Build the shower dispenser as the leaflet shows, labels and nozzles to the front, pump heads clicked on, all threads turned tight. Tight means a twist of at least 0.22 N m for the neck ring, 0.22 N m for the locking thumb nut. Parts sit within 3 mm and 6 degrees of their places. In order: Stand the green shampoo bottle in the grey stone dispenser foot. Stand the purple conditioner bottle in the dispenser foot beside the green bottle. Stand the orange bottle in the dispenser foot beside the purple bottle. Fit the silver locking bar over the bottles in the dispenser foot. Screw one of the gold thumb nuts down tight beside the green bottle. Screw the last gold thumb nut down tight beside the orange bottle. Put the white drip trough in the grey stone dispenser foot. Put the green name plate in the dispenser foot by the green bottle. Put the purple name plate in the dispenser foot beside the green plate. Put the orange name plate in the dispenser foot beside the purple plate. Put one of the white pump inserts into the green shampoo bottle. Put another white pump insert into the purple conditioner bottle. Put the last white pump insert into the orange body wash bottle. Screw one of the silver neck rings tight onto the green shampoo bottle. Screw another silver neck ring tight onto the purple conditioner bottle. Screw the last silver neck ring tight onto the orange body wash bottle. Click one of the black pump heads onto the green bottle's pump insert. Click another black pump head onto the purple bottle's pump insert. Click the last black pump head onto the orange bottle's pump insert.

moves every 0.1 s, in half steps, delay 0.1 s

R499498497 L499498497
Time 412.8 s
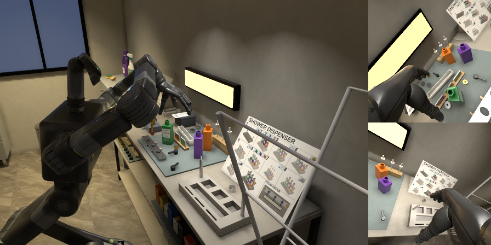C522 R487597520500600500600500507096t515488623i521606624m504606625r487607622l472604602e465565440 L470618625500600500400500493096t515512623i521394624m504394625r487393622l472396602e386616642

hold
Li501500500r500511501l500502501
Li502500500m501500500r500542494l502524507
Li502500500m502500500r502563467l506554496
Lr503549448l507560468
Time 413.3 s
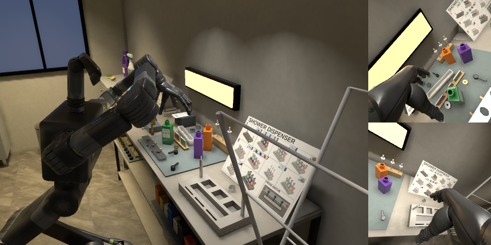C522 R487597520500600500600500507096t515488623i521606624m504606625r487607622l472604602e465565440 L470618625500600500400500493096t515512623i523395624m505394625r488440612l474426609e386616642

Lr502521458l505536455
Ll501510466
Ll500499485
Li500502501r500499495
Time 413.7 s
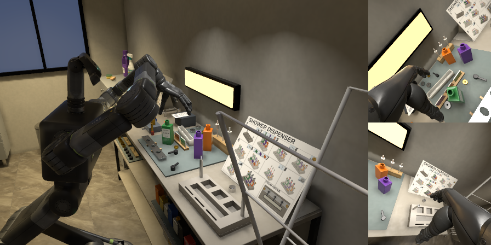C522 R487597520500600500600500508096t515488623i521606624m504606625r487607622l472604602e465565440 L470618625500600500400500493096t515512623i523394624m506394625r490461570l478462562e386616642

R495494484500498500500 L499500497t500498501i500503501m500501500r500499496l501499497
R490490461500494500500 L498504495t500493502i500506502m500504501r500500497l501500498
R485484433500492500500 L498506493t500496501i500503500m500505500r500500499l500500499
R479482413500490500500 L499508491t500488502i500507501m500507500r500500498l500500499
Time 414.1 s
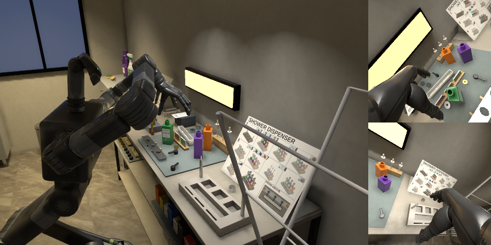C522 R486595512500600500599500511096t515488623i521606624m504606625r487607622l472604602e464565432 L470620624500600500400500493094t515507624i523400626m506397626r490460566l479461559e386617642

R476478403500486500500 L499508491t500498500i501499499m500501499r500499500l500499500
R475478399500486500500 L498508493t500500499i501497499m500502500r500500501
R475476399500486500500 L499508496t500501499i501495498m500503500r500500501l500500501
R477478401500486500500 L499510496t500498500i500497498m500505500
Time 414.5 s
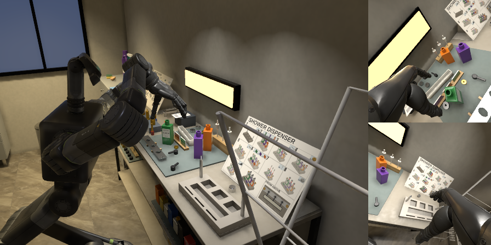C522 R481591492501600500598499521096t515488623i521606624m504606625r487607622l472604602e458570411 L470622623500600500400500493086t515504624i524405627m506401625r490460566l479460559e386619642

R477478399499486502500 L500510494t500496500i500502498m500505500
R477478399499486502500e449528419 L498510493t500491501i500495499r500500499l500500499
R476476397500486500500 L500510494t500479501i500502500m500509500r500500497l501500497
R475476399500486500500 L500508494500502500500t500498500i500498499m501504500r500499500l501500500
